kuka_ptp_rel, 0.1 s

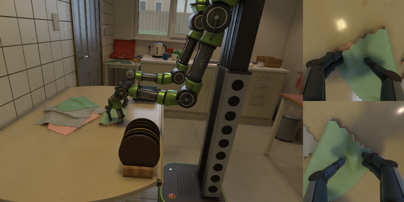R joints -6 9 85 29 -61 134, 575 -116 799, 4 4 -100, -71 -71 -5, 39, tips 0 -29 145, 12 28 147, -12 28 146. L joints -11 6 89 14 -55 159, 560 103 797, 2 -1 -100, 88 -47 2, 51, tips 0 34 145, 12 -33 146, -12 -34 146. Torso joints 656. Base. Camera 305 1119 1342, 3 -93 -36, -100 -6 6

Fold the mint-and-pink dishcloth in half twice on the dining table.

R: GRIP(39.5)
L: PTP_REL {A1 0.23, A2 0.02, A3 0.06, A4 0.70, A5 -0.34, A6 -1.11}
L: GRIP(53.4)
L: SET_thumb({thumb_x 0.0, thumb_y 3.6, thumb_z -0.7})
L: SET_index({index_x 0.0, index_y -3.2, index_z -0.7})
L: SET_middle({middle_x 0.0, middle_y -3.3, middle_z -0.2})
